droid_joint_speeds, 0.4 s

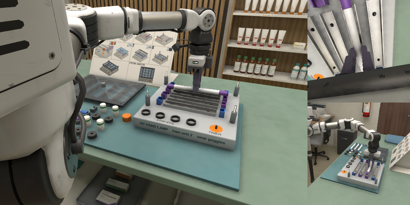R joints -33 100 93 81 78 87 43, 824 -83 90, 0 -3 -100, 100 0 0, 15. Torso joints 620. Base. Camera 145 -184 394, 82 32 -48, 36 -93 1

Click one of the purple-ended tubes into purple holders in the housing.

[0.02, -0.02, 0.06, 0.00, 0.05, -0.01, -0.01, 1.00, 0.000, 0.000, 0.000, 0.000]
